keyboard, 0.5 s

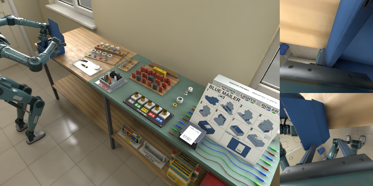R -773 886 1522, -50 72 48, 51 70 -50, 74. L -975 970 1751, -27 92 -27, 70 0 -71, 9. Base. Camera 1810, 1 67 74, 100 -1 0

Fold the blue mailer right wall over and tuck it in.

R> a8 r1 w6 i1 j1 L> x9
